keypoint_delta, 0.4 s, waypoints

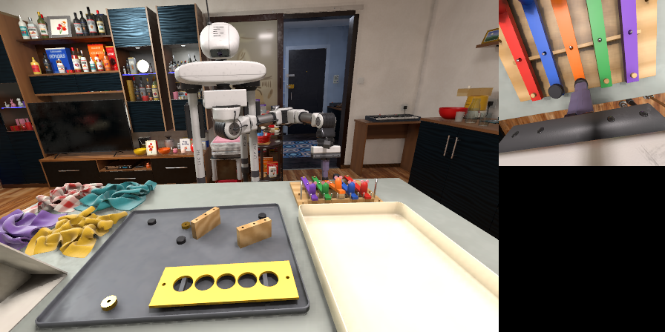R 308 359 895, 0 98 -18, -100 0 1, 0. Base. Camera 411, -1 33 95, 100 4 0

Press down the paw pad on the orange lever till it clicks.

R500508498 B500500500
